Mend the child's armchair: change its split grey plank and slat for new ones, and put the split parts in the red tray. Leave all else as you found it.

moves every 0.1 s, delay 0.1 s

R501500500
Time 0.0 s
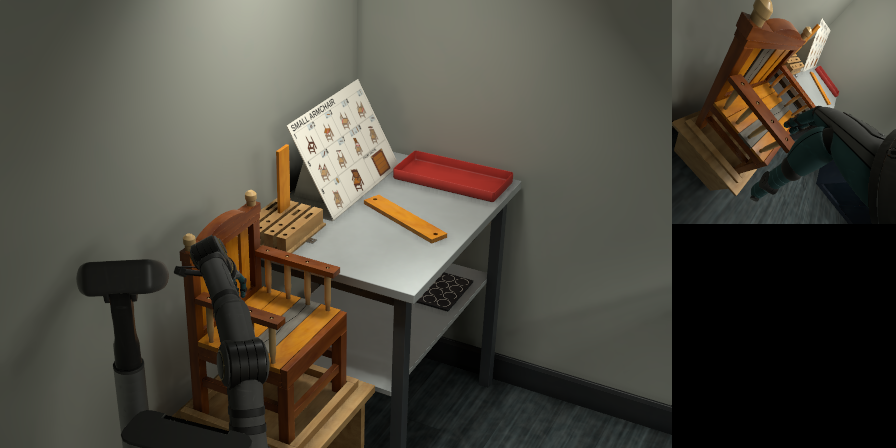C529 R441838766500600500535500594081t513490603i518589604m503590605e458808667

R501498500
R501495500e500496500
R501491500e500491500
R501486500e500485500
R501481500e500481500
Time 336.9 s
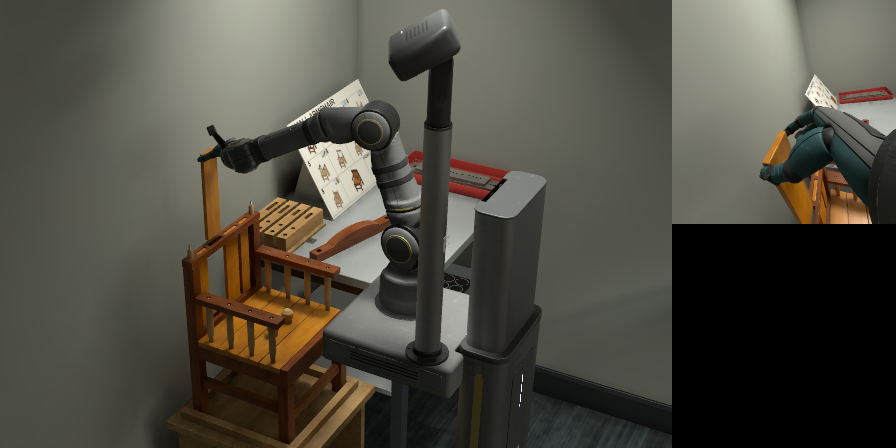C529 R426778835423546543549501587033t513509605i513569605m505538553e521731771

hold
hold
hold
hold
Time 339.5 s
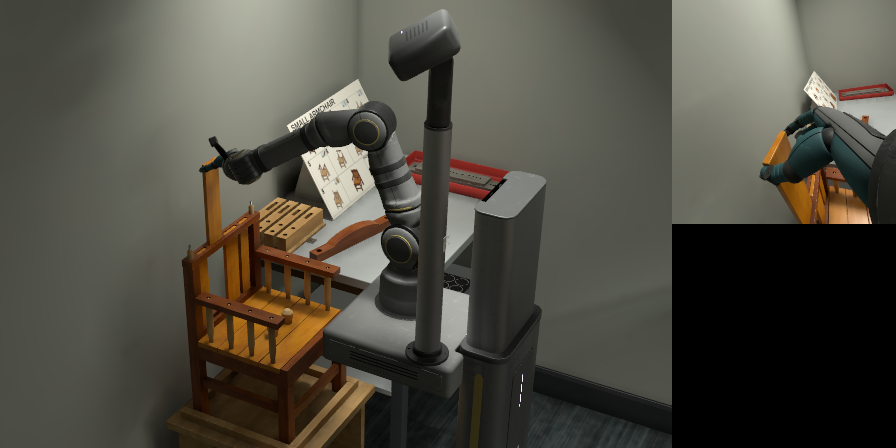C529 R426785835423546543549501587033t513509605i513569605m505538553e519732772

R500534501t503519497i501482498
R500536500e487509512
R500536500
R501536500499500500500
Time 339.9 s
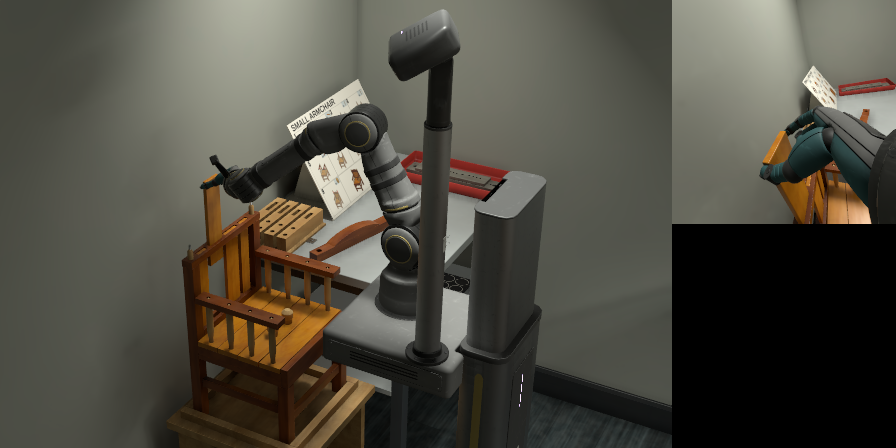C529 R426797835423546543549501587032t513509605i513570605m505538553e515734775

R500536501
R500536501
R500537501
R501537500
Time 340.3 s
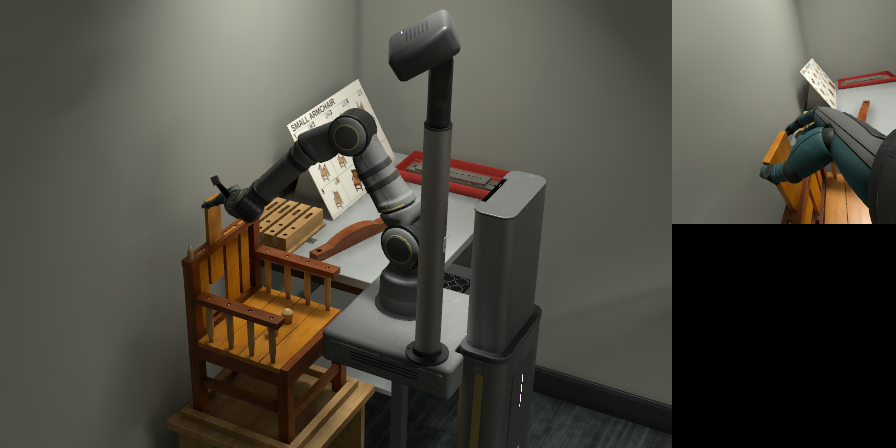C529 R426810835423547543549501587032t513509604i513570605m505538553e509738779

R501536500
R500533500
R500529500
R500523500t501518497
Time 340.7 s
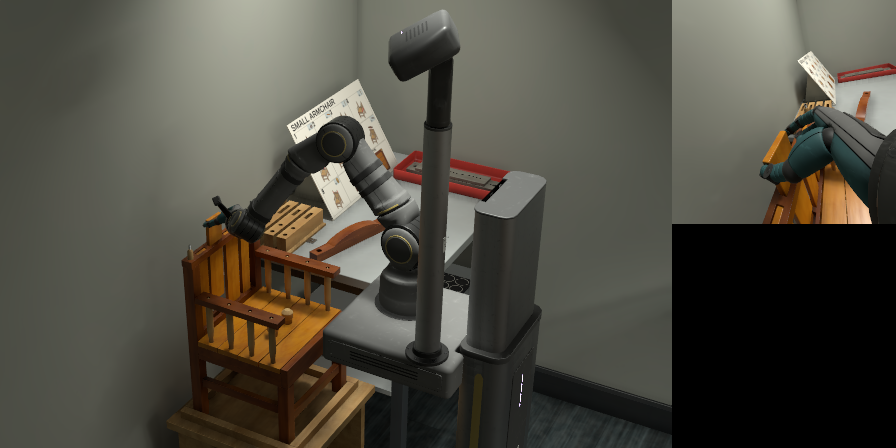C529 R426822835423547543549501587032t514510604i513570605m505538553e503744782

R500518500
R500516500
R501514500
R501510501
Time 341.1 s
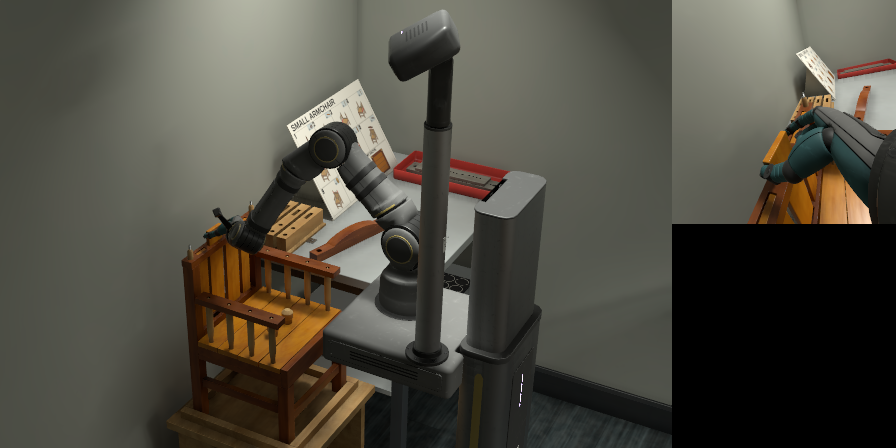C529 R426829835423547543549501587032t513510604i513570605m505538553e499748784

hold
hold
hold
R500499500
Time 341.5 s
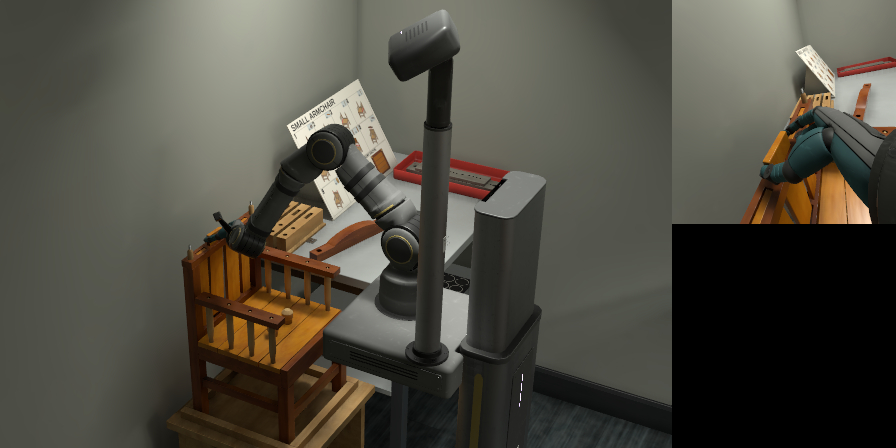C529 R426831835422547543549501587032t513509604i513570605m505538553e498750785

hold
R500499500501500499500t500518497i502480497
hold
hold
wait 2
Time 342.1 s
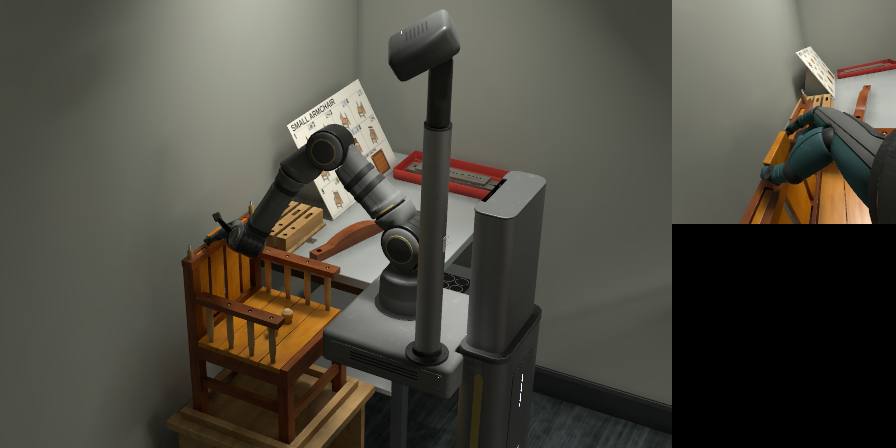C529 R426831835423547543549500587032t512509604i513570605m505538553e498750784

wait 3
R500500500500500499500
hold
hold
R500500501
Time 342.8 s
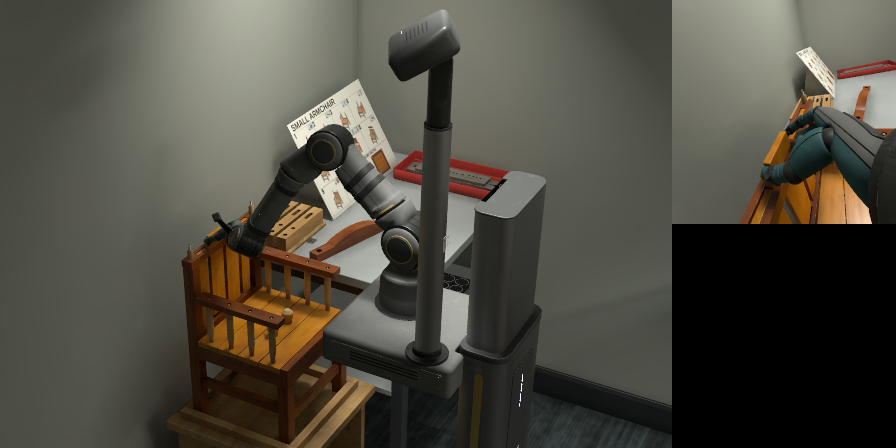C529 R426831835423548543549500587032t512509604i513570605m505538553e498750784

R500501501
R500503501
R501505500
R501504500
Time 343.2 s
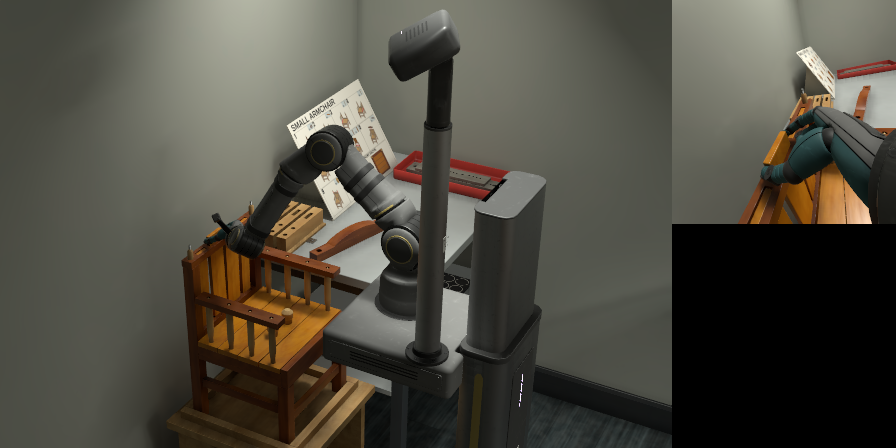C529 R426832835423548543549500587033t512509604i513570605m505538553e497750785

hold
hold
R500501501
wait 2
R500498501
R500495501
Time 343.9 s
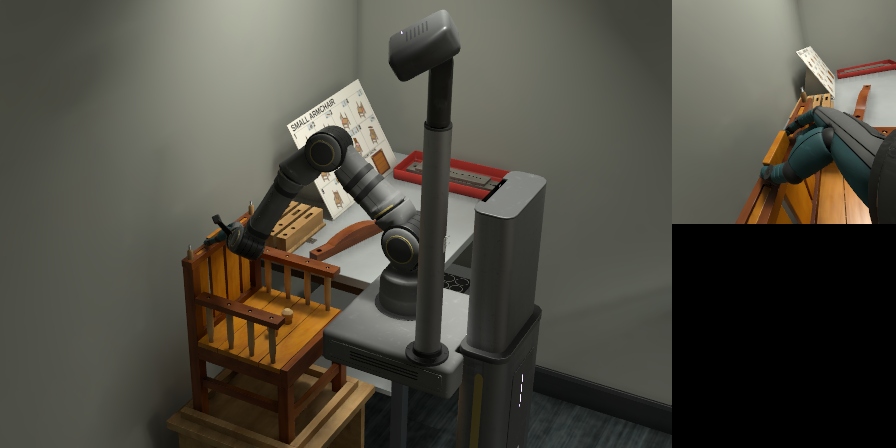C529 R426833835423548543549499587033t513509604i513570605m505538553e497751785

R500494501
hold
hold
hold
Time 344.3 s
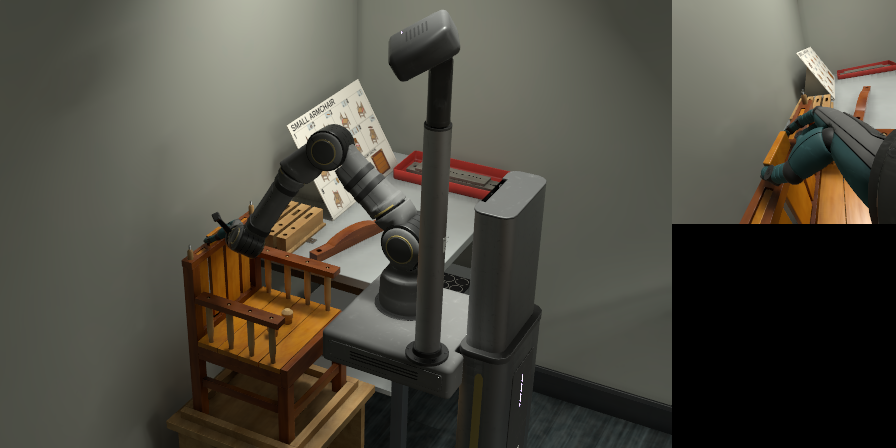C529 R426831835423548543549499587033t512509604i513570605m505538553e498750784

hold
R501499500499500500500t502519498i501482498
hold
hold
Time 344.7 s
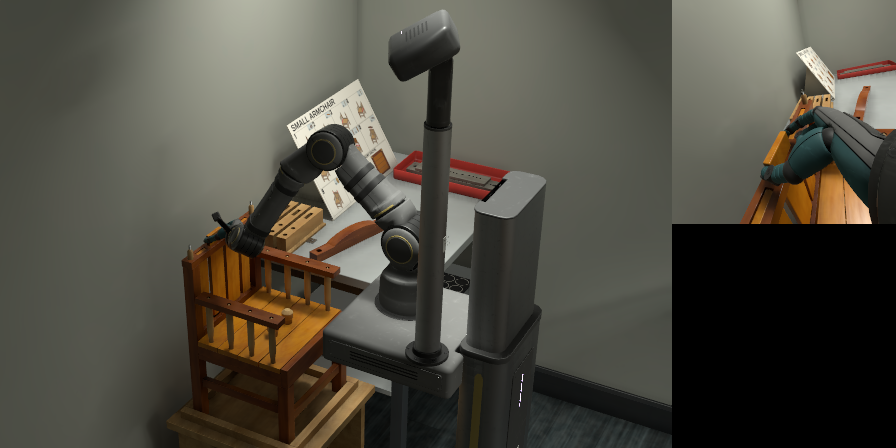C529 R426831835423548543549500587033t512509604i513570605m505538553e498750784

R500500501
hold
R500501501
R500502501500500501500
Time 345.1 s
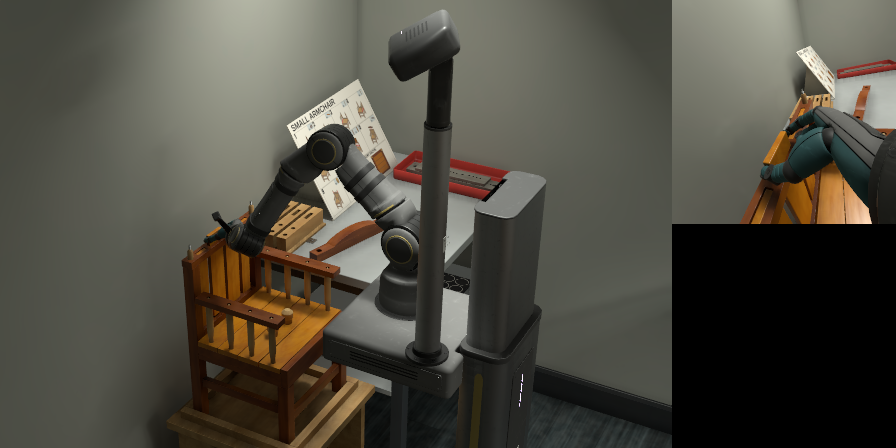C529 R426831835423548543549500587032t512509604i512570605m505538553e498750784

R500504500
R500505500
hold
R501502501
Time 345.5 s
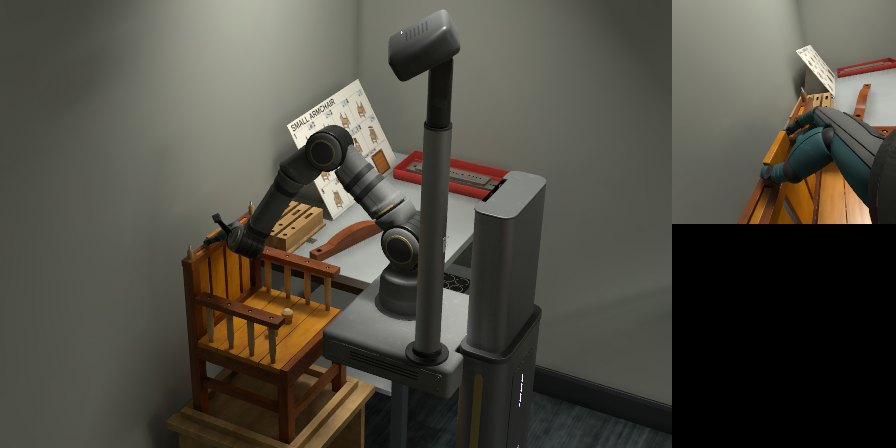C529 R426832835423547543549500587032t513509605i513570605m505538553e497750785

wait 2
R500498500
R500495500
R500495500
hold
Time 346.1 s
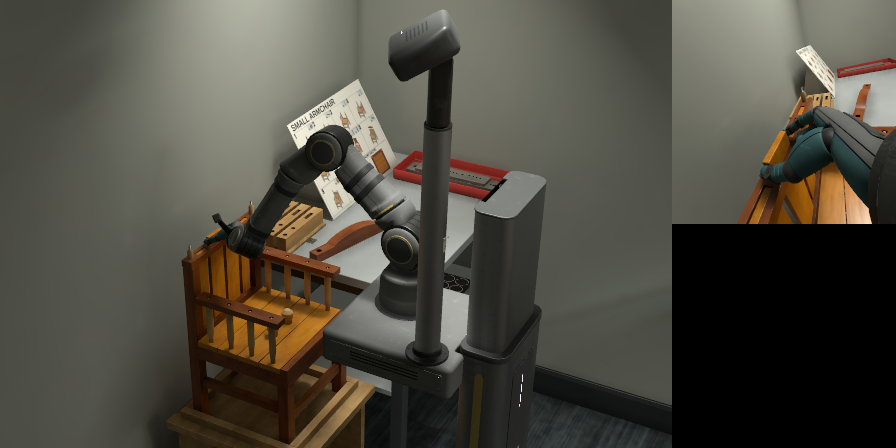C529 R426832835423548543549500587032t513509605i512570605m505538553e498750785

hold
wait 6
R500499501500500499500
R500500501
R500501501
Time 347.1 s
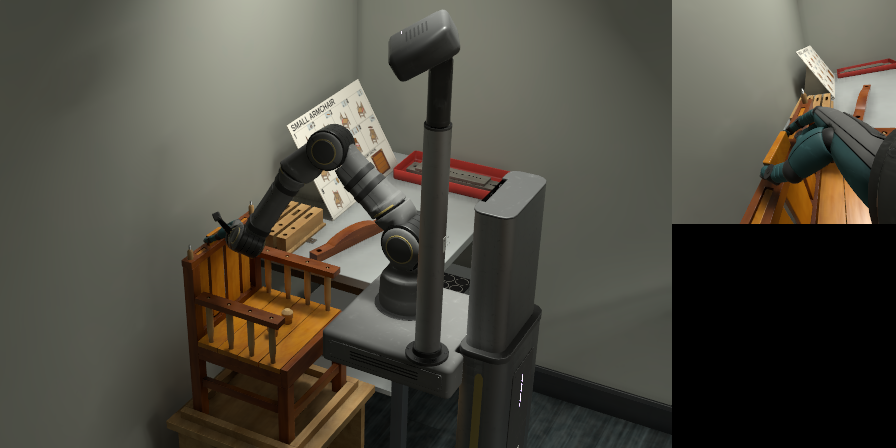C529 R426831835423548543549500587032t513509605i512570605m505538553e498750784

R501503500
R501505500
hold
hold
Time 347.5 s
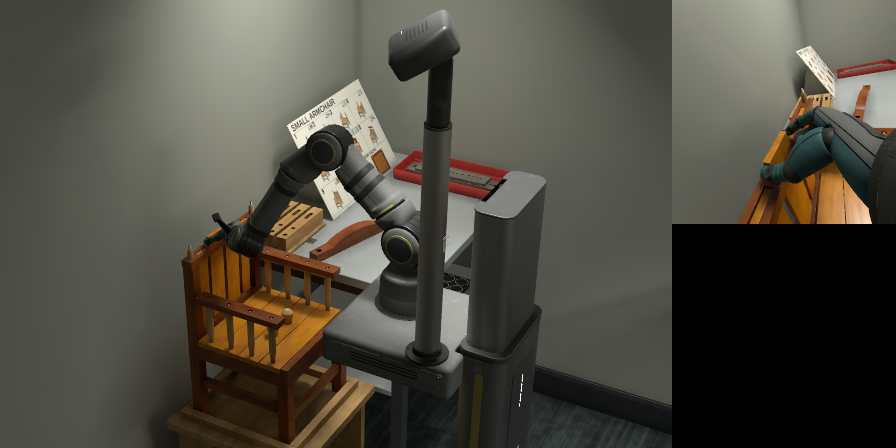C529 R426832835423548543549500587032t513509605i512570605m505538553e497750785

Rt500518497i502481497
hold
hold
R500501501
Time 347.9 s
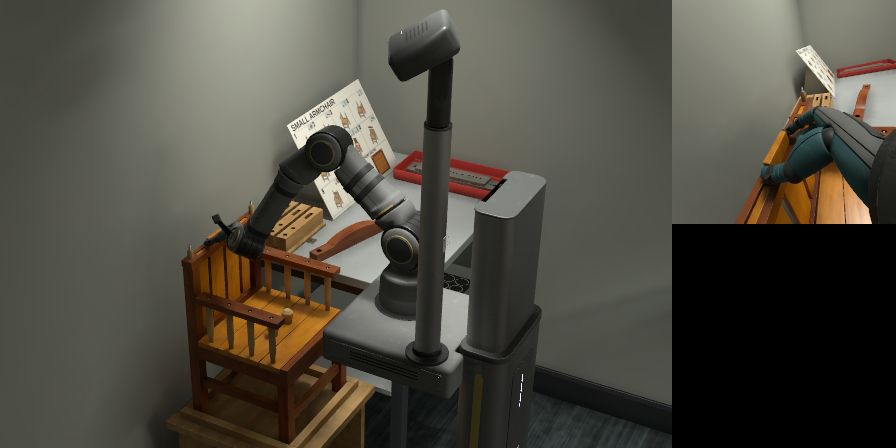C529 R426833835423548543549500587033t512509604i513570605m505538553e497750785

R500503501
hold
hold
hold
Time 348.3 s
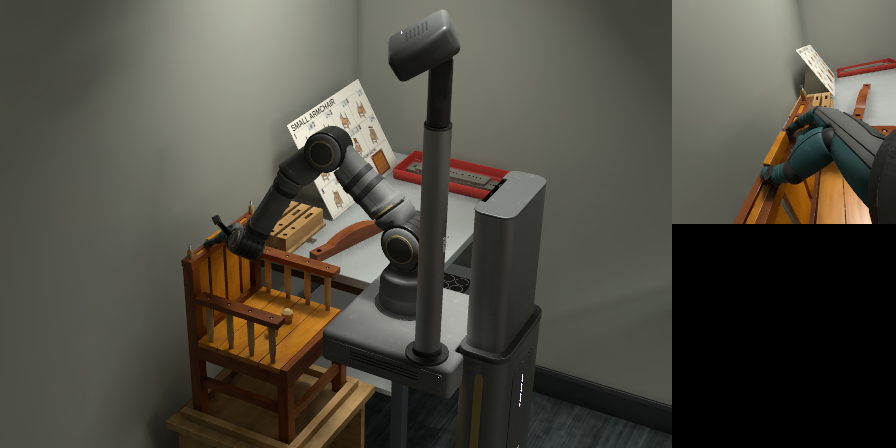C529 R426834835423548543549500587033t512509604i513569605m505538553e497751785

Rt500509499i501491499
R500499500t499500500i500499500
Rt500499500i500501500
R500498500t500498500i500501500
Rt500498500i500502500
R501497500t500497500i500502500
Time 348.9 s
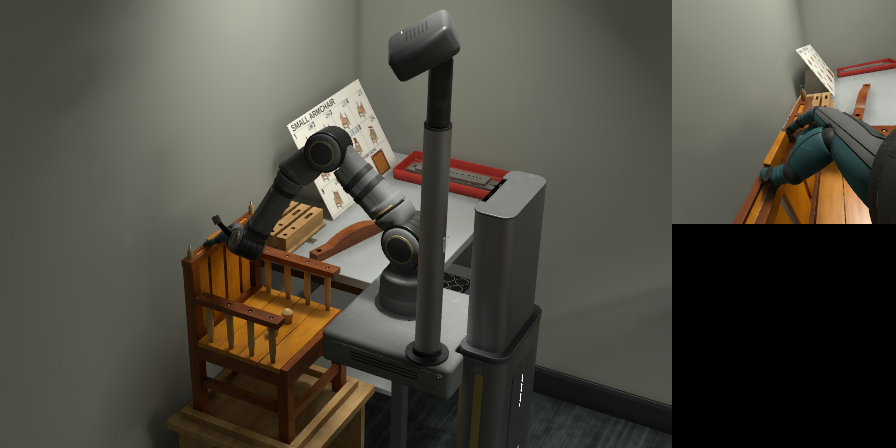C529 R426834835423548543549500587036t512507604i512572605m505538553e497751785

R504492499t500493500i500507500m500499504
R508486496m500500505
R515480493m500500505
R519478490m500500505
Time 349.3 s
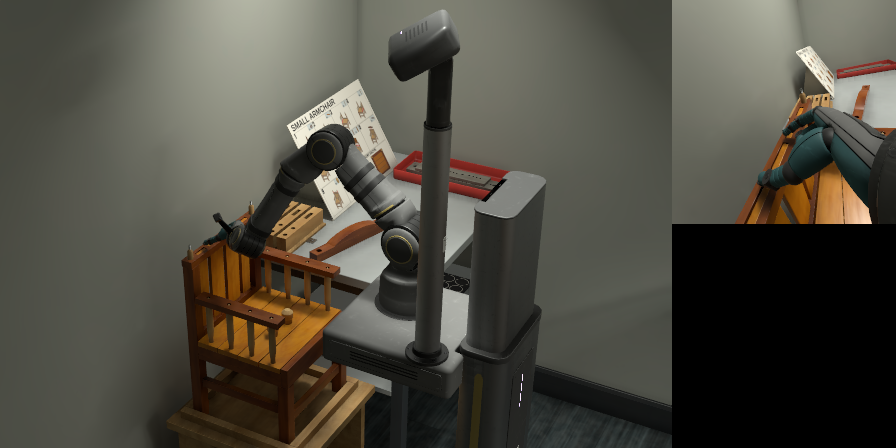C529 R427831834423548543549500587044t512501604i512577605m505537556e498749784

R516477492m500499504
R509478495t500501500m500499504
R503484499
hold
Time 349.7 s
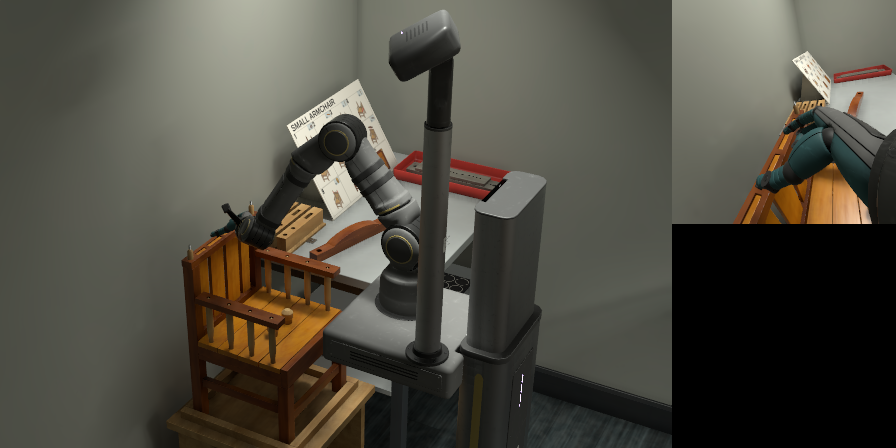C529 R433823831423548542548500588046t512499604i512578605m505537561e505742781

hold
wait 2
Rt500499500i501502500m500500503
Rt500496500i502505500m499504519
Rt500492500i504508500m498523537
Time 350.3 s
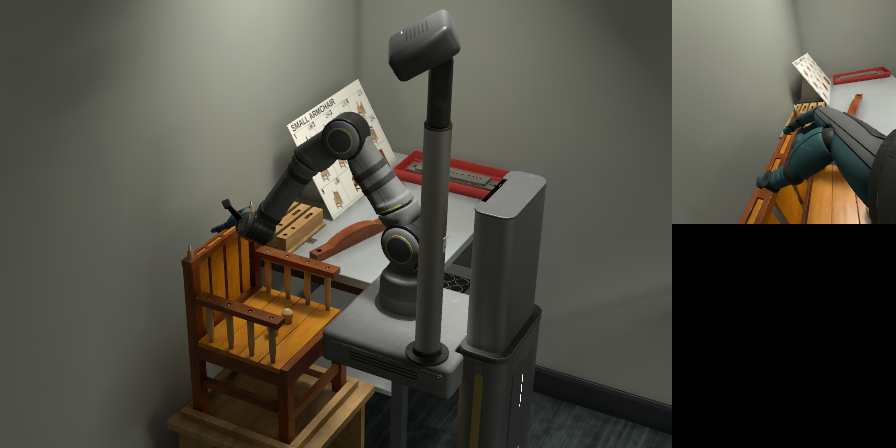C529 R433821831423548543549500587045t512500604i513579605m505536563e506741780

Rt501491499i504508499m498544538
Ri503505499m499545524
Rm500534508
Rm500518500
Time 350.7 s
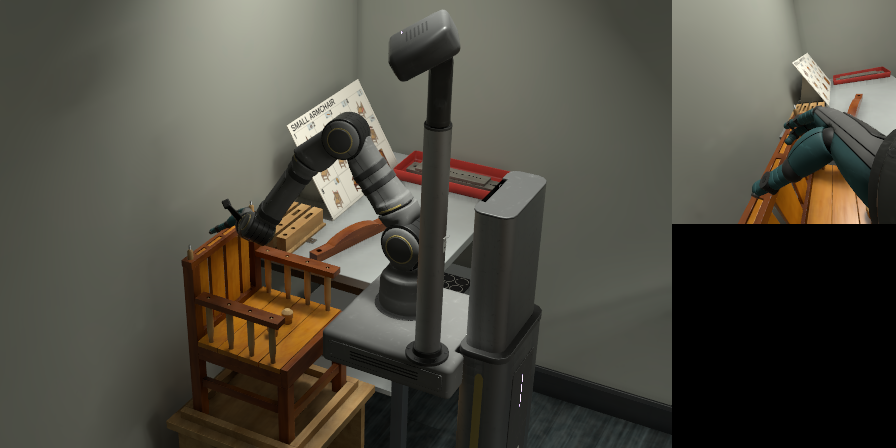C529 R433821831423548543549500587076t513491604i517587605m503572605e506741780

Rt500499500
hold
Rm500501500
hold
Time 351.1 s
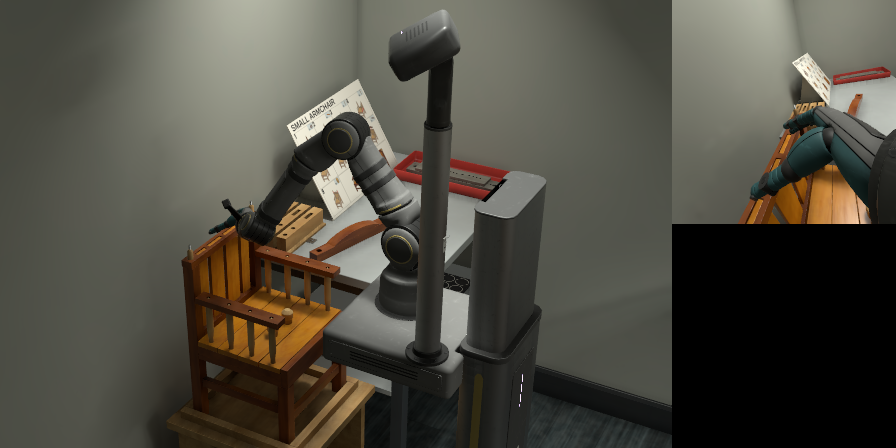C529 R433821831423548543549500587081t513489603i517587605m503590605e506741780

R501500502t500503501i501498500m500496500
R508503510498497496500t500508501i501492500m500491500
R516506521495494491500t500511501i500490500m500488500
R527510534492490484500t500512500i500492499m500487500
R534512544490487479500t500505500i500501499m500499500
